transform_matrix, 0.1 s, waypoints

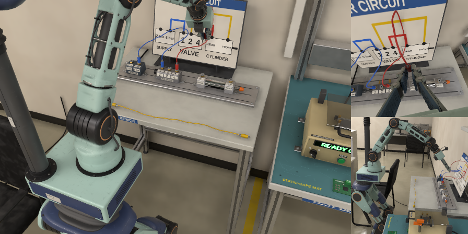R 712 -93 256, 62 4 -78, 16 -98 9, 12. Camera -519 -489 911, 70 30 -65, 39 -92 -1
matrix: 0.764 0.164 0.623 0.712 0.182 -0.983 0.036 -0.093 0.619 0.085 -0.781 0.256; gripper: 0.012

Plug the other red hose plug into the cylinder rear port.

matrix: 0.737 0.112 0.666 0.708 0.116 -0.993 0.039 -0.093 0.666 0.049 -0.745 0.226; gripper: 0.000
